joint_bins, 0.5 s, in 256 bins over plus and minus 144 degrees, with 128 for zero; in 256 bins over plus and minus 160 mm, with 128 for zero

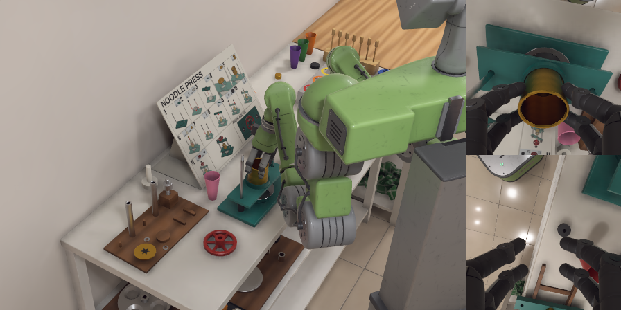R joints -15 2 71 40 61 -148 19, 540 -75 150, 0 1 -100, 56 83 1, 39, tips 18 -28 146, 18 28 146, -18 28 147, -18 -27 147. L joints -9 -14 61 72 108 150 80, 501 170 121, 13 14 -98, -74 67 0, 40, tips 19 28 146, 18 -28 146, -18 -29 146, -18 29 146. Torso joints 711. Base. Camera -742 686 1216, 74 -26 -62, -32 -95 1

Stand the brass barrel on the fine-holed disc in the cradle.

128 128 128 128 128 128 128 80 128 128 128 128 128 128 128 128 128 128 128 128 128 128 127 128 129 127 128 90 128 142 132 127 108 133 127 107 134 127 150 134 128 128 128 128
